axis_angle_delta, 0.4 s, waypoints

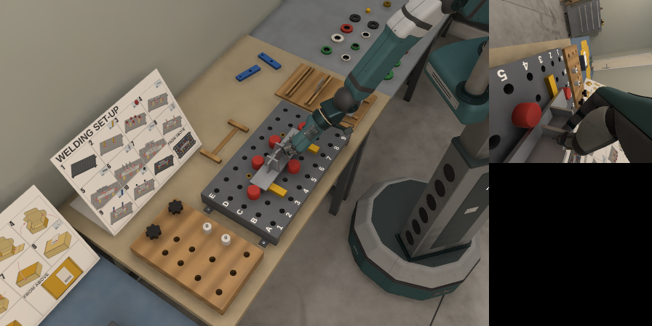R 22 668 947, 42 42 -80, -67 74 4, 0, tips 15 37 124, 16 53 125, 7 45 63. Base. Camera -792 1014 2050, 58 -15 -80, -26 -97 0

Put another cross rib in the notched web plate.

position: 0.0 -0.1 -1.1; gripper: 0.0; thumb: 0.2 1.2 -0.4; index: 0.2 -1.2 -0.5
base: 0.0 0.0 0.0
